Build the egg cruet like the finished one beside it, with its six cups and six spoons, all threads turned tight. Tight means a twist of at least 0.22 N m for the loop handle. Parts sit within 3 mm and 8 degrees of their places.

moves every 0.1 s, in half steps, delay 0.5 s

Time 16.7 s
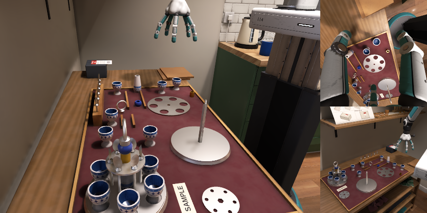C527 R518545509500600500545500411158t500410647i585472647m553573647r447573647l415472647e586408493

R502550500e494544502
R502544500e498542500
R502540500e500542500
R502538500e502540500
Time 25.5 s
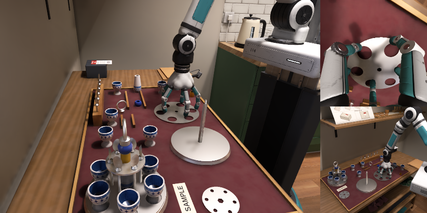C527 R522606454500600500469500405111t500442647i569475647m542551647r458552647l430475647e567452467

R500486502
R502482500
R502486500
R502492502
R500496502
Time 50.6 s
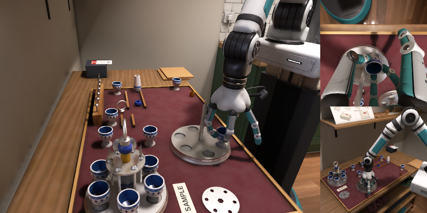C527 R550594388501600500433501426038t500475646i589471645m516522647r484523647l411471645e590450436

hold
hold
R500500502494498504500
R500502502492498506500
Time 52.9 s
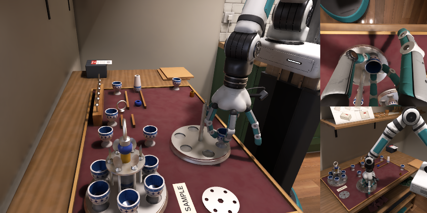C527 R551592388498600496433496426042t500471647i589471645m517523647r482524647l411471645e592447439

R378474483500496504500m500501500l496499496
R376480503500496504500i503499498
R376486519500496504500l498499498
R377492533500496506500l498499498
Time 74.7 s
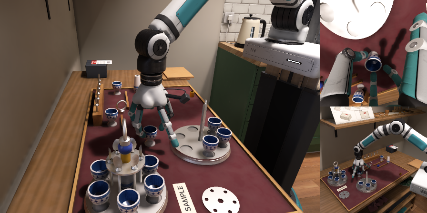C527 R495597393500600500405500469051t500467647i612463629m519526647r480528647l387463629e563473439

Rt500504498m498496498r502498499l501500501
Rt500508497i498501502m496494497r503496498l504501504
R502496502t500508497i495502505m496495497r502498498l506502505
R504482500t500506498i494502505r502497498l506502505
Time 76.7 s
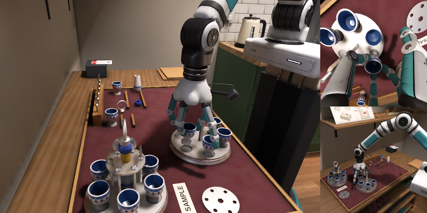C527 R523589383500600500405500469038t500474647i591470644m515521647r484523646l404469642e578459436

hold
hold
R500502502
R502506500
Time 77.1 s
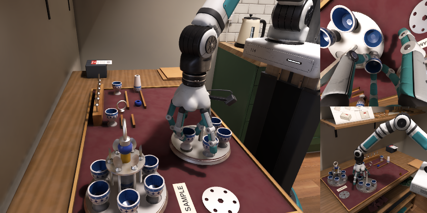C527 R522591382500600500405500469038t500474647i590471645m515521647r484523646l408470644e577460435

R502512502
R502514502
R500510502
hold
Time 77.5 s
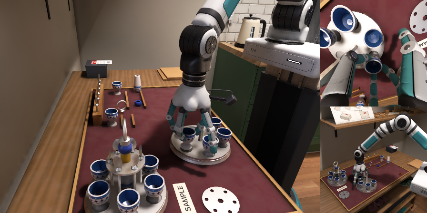C527 R522591383500600500405500469038t500474647i590471645m515521647r484523646l408470644e577460435

hold
R502500504t500506498m497495498r502496499
R502502504t500502499m499498499r501499499
Rt500499500m500501500r500501500
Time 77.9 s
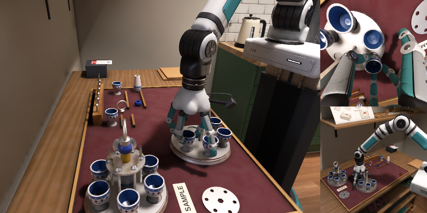C527 R523594382500600500405500469038t500474647i590471645m515521647r484523646l408470644e576462434

hold
Rt500499500m501501500r499501500
R502496502m500499500
R500476502t500498500m501501500r499501500
R494458504t500494500i504499498m503504500r497504500l496499498
R468448509t500494500i512496493m504505500r496505500l489496493
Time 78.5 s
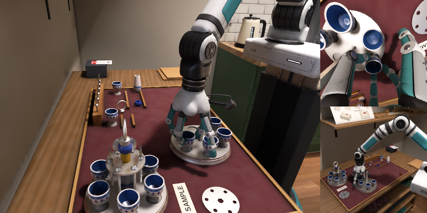C527 R523595382500600500405500469040t500472647i590471645m516523647r483524646l408470644e576462434

R438450517i516495490r497503500l486495490
R415462540500498500500i515495490r499501500l488496491
R408474566500496500500i511497492l492497493
R414478588498496500500i507498494l493498494
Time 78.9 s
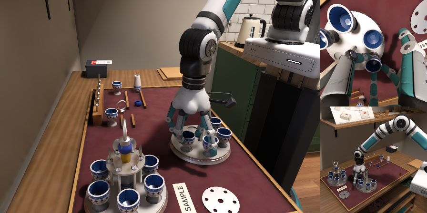C527 R522590382500600500405500469044t500470647i590471644m517524647r482525646l407470644e577460435

R426478600500496500500
R437480609500494500500i503499497
R443480611500494502500
R445482613500496502500l499500499
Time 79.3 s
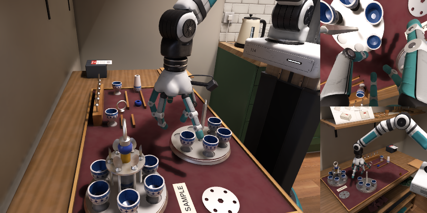C527 R505582390501600500405501467053t500466647i608465633m520528647r479528646l393465634e572461441

R447482615500496502500
R451482617502494500500
R451482617502494500500
R451484615500494500500
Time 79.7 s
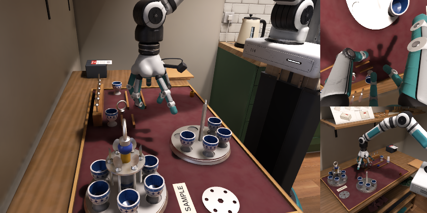C527 R490578413501600499407500464053t500466647i612464630m520528647r479528646l388464630e566459452

R453484615500494500500
R451484615502496502500
R449486615502496502500
R447492613500496502500
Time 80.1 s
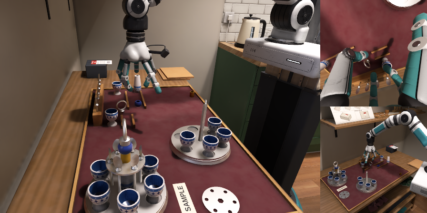C527 R478574438501600499408500460053t500466647i613464629m520528647r479528646l388464629e562459463

R447500611500496500500
R450522603502496500500
R454544589502496502500
R469568559
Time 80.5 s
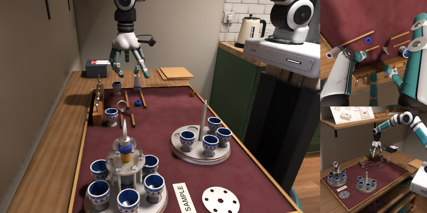C527 R467571463500600500410500456053t500466647i613464629m520528647r479528646l387464629e557462474

R483580532500498502500
R494566510
R500542500
R502520498
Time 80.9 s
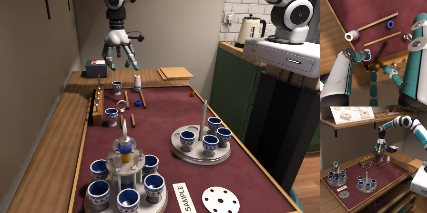C527 R455576486501600500412500453053t500466647i613464629m520528647r479528646l387464629e549474484

hold
hold
hold
hold
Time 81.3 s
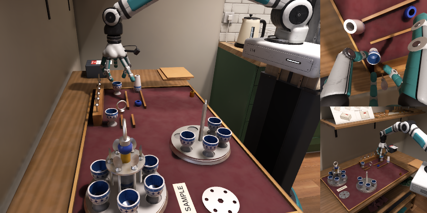C527 R452590490500600499412500453053t500466647i613464629m520528647r479528646l387464629e545484486

hold
R504496498
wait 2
R502498498
hold
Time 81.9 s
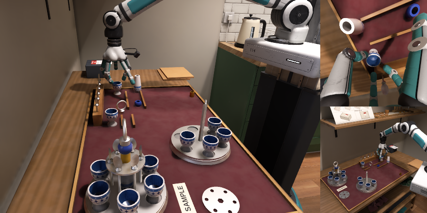C527 R452591490500600500412500453053t500466647i613464629m520528647r479528646l387464629e545484486

R502500500
R502510500
R502520500
R502526500
R504524502t500503499m498498499r501499500
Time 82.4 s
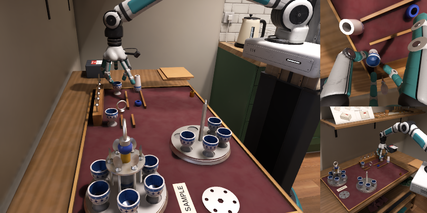C527 R453591489500600499412500453053t500466647i613464629m520528647r479528646l387464629e545484486

R504514502t500506499m496495499r503496500
R502504500t500506500
Rt500505500m497496500r503496500
Rt500504500m498496500r503496500
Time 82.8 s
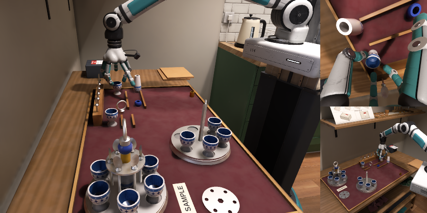C527 R452595489500600500412500453053t500466647i613464629m520528647r479528646l387464629e544486486

Rt500505500m498496500r503496500
Rt500500499m501500500r503496500
Rt500503498i499500501m498498499r501498499l501500501
Rt500507497i496501504m496496498r503496498l505501505
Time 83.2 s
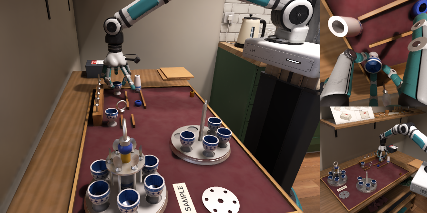C527 R453598490500600499412500453043t500471647i613464629m517523646r482525646l387464629e543488486

R504496500t500506498i494502505m497497498r501498498l506502505
R506478496i494502505l506502505
R512458490t500504498i494502505r502497498l506502505
R539446467i494502505l506502505
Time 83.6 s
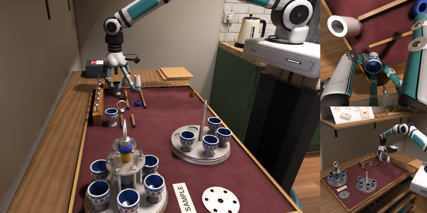C527 R453598490500600499412500453039t500472647i613464629m517522647r484522647l387464629e543488486

R569450442500498498500i494502504m498496499l506502504
R588462424500490498500l503501502
R596476416500482500500t500505498i497501502m497496498r503496498l502501501
R598482414500470500500t500506498i494502503m497495498l504501502
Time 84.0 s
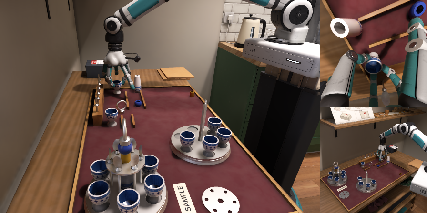C527 R453595489500600499412499453038t500474646i607465634m516522646r483523646l394466635e544486486

R598482414500460498500i493502504l505502503
R598480416500452498500i494502504l506502504
R598478416500448498500i494502503l506502503
R596474416500446498500
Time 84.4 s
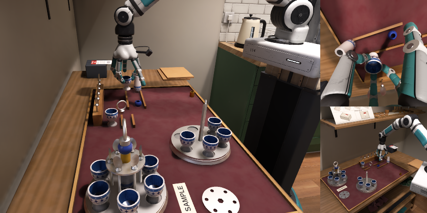C527 R471586473500600500416499446038t500474646i600468639m516522647r484523646l400468639e555465478

R594472414498446498500
R590472412498446498500l502501501
R588474408500448498500
R584478404500454498500
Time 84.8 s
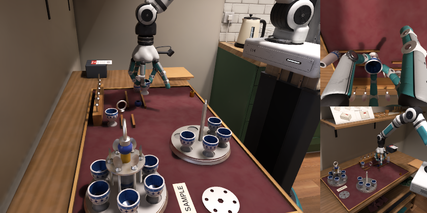C527 R493582455500600500439500421038t500474646i593470644m516522647r484523646l406470643e568451470

R578488402498462498500
R570508406498474498500
R562528413498486498500
R541550439
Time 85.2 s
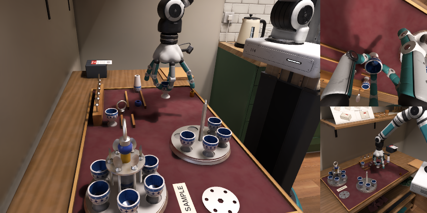C527 R513576435500600501476501403038t500474646i589471645m516522647r484523646l410471645e581443463

R523562469
R508552490498500500500
R502534500
R500520502
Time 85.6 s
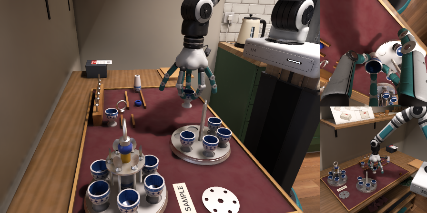C527 R529578414501600501497501400038t500474646i589471645m516522647r484523646l410471645e587442454

R500514502
R500506502
hold
hold
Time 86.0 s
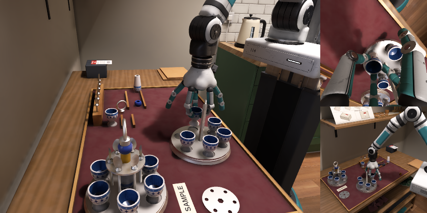C527 R532588410501600500497500400038t500474646i589471645m516522647r484523646l410471645e583446449

hold
hold
R500498504
R500500506m496495497l501500500
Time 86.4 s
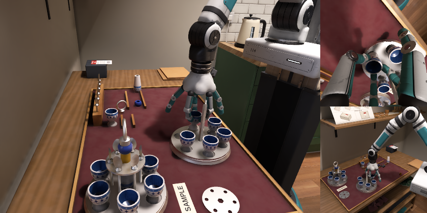C527 R532591409501600500497500400038t500474646i589471645m516522647r484523646l410471645e581448448

hold
R500498504
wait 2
R500502502
R500506502
R500512502
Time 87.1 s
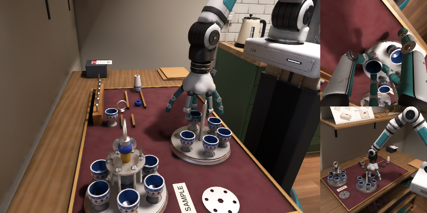C527 R531591410501600500497500400038t500474646i589471645m515522646r484523646l411471645e581448448

R500516504
R502510504
hold
hold
hold
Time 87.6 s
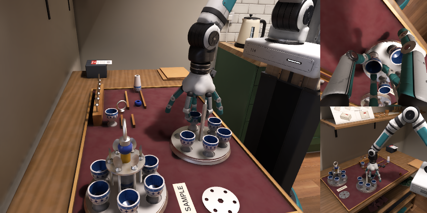C527 R531593410501600500497500400038t500474646i589471645m515522646r484523646l411471645e580449447

R500500502t500503499m498498499r501498499
Rt500499500m500499500r500499500
Rm500501500r500501500
R502502502m500501500r500501500
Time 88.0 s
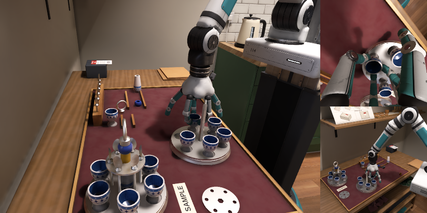C527 R531594410501600500497500400038t500474646i589471645m515522646r484522646l411471645e580450447

Rt500499500m501501500r499501500
R500496502t500500499i502499499m500499500r500500499l498499499
R500478504t500497500m502502500r498503500
R496458508t500494500i508497496m503505500r497505500l491497496
R473440523500496500500i515495491m503505500l487496493
R445432539500494500500i515495490l487496492
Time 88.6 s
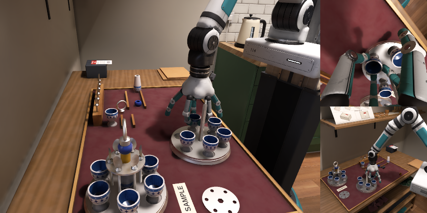C527 R531595410501600500497500400041t500472647i589471645m516523646r483524646l411471645e579450447

R421436548500492500500i512496491r499500500l488496491
R407444550500490500500i509497493m501501500l489496491
R397452538500490500500i506498495
R389460523500490502500l495498496
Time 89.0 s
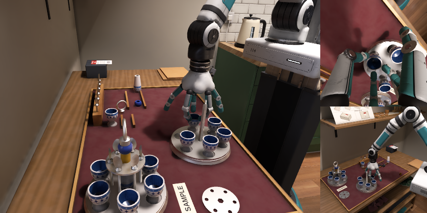C527 R529587412501600500499500400050t500467646i598468641m519526646r481527646l403469641e582447450

R384468509500488502500i501500499r500500501
R382476501500488502500i503499497
R380488497500488502500
R382504495500488502500i503499497
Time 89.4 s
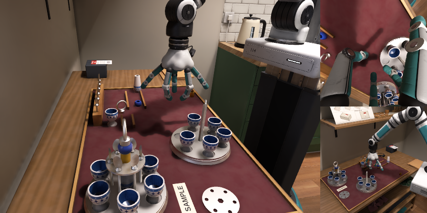C527 R509575421501600500505500400053t500466646i612464630m520528646r480528646l390464631e578447457

R390530497500490502500
R404552502500492502500
R434572502500492502500
R464580501
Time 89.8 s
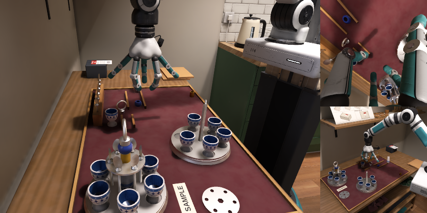C527 R482570421501600500514500401053t500466646i612464630m520528646r479528647l387463629e565458456

R488566502498498504500
R498542502
R502518502500500502500
hold
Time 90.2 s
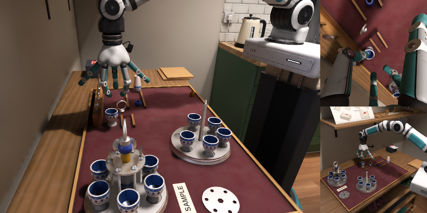C527 R463578421501600501521500402053t500466646i612464630m520528646r479528647l387463629e553476455

hold
hold
hold
hold
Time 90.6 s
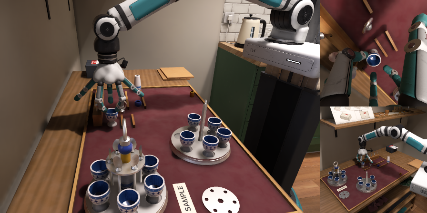C527 R460591421500600500523500403053t500466646i612464630m520528646r479528647l387463629e548488454

R502498500
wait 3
R502510502
R502522502
R502526502
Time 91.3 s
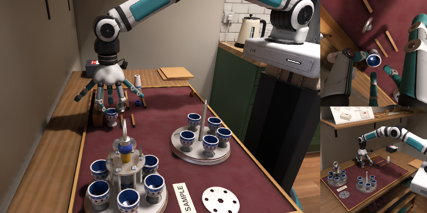C527 R460591421500600500523500403053t500466646i612464630m520528646r479528647l387463629e548488453

R502522500t500501500i501500499m500499500r502498500
R502516502t500505500m498496500r504496500
R502506502r504495500
Rt500505500m497496500r503495500
Rt500505500m497496500r503495499
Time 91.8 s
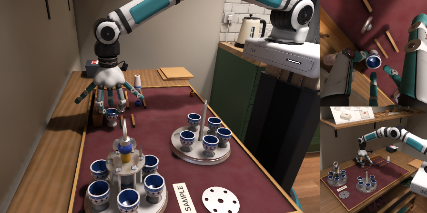C527 R460595421500600500523500403053t500466646i612464630m520528646r479528647l387463629e548491453

Rt500505500r503495499
Rt500499500m497496500r501499500
Rm499499500
Rt500505498i501499499m498498499r502496498
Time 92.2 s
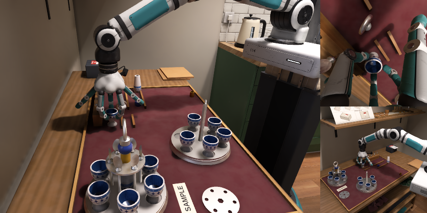C527 R460598421500600500523500403044t500470646i611464631m519525646r483524647l387463629e547492453

R502496500t500509497i498500501m498497498r504495497l504501503
R504478496t500508498i496501503m498498499r503496498l506502505
R510458488t500506498i495502504l506502505
R533442465i494502505m498497498r502495498l506502505
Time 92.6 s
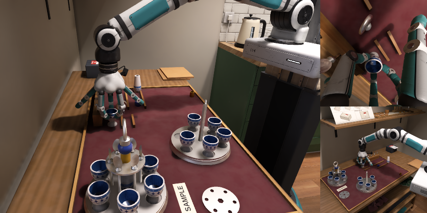C527 R460598421500600500523500403040t500471647i611464631m516522647r484522647l387463629e547492453

R561440443i494502505l506502505
R589452444i494502504l506502504
R609472459
R621486477i497501502r503494498l503501502
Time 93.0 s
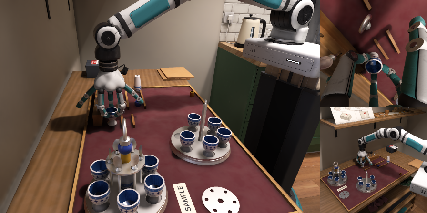C527 R461593419500600500522500403038t500473647i607465634m516522647r485522647l393465634e549489453

R624496489t500506497i496502503l505502503
R624494491t500507497i495502503m497496498r503493497l506502503
R620490487l505502503
R607488475502500498500i496501502l505502503
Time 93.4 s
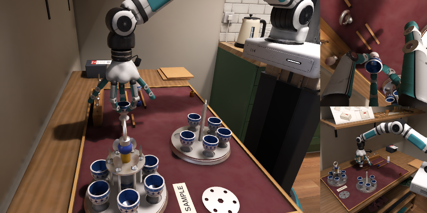C527 R479584408499600500523500403038t500473647i600467639m516522646r484522647l400467639e559471448

R587492466i496501502l505502502
R553514471i496501502l504501502
R524534485
R508538494i497501501
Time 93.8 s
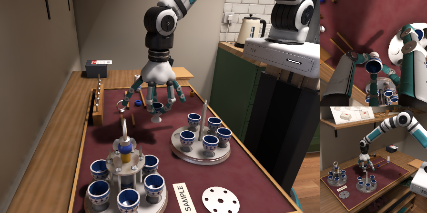C527 R506582405499600500522500403038t500473647i595469642m516522646r484522647l405469642e573455448

R502528500
R502518502
R502512504
R500506502
